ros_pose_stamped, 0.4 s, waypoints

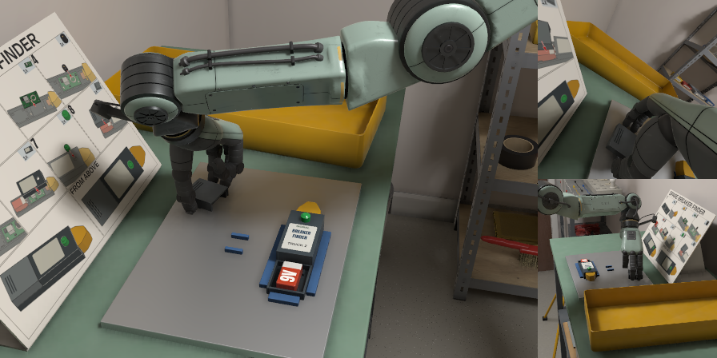R 677 -199 35, 0 0 -100, -63 -78 0, 61, tips 19 16 148, 31 96 150, 8 96 150, -13 48 79. Camera 722 608 600, -15 -81 -56, -98 18 0
pose: {position: {x: 0.6767, y: -0.1995, z: 0.0345}, orientation: {x: -0.942, y: 0.335, z: -0.001, w: 0.001}}
gripper: {position: 0.0609}
thumb: {thumb_x: 0.0192, thumb_y: 0.0158, thumb_z: 0.1483}
index: {index_x: 0.0309, index_y: 0.0958, index_z: 0.1499}
middle: {middle_x: 0.0079, middle_y: 0.0958, middle_z: 0.1498}
ring: {ring_x: -0.0135, ring_y: 0.0481, ring_z: 0.0794}

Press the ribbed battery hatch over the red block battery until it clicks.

pose: {position: {x: 0.6769, y: -0.1994, z: 0.0344}, orientation: {x: -0.942, y: 0.334, z: 0.001, w: -0.002}}
gripper: {position: 0.0474}
thumb: {thumb_x: 0.0193, thumb_y: 0.0225, thumb_z: 0.1483}
index: {index_x: 0.0309, index_y: 0.0877, index_z: 0.1499}
middle: {middle_x: 0.0079, middle_y: 0.0877, middle_z: 0.1498}
ring: {ring_x: -0.0135, ring_y: 0.0481, ring_z: 0.0795}
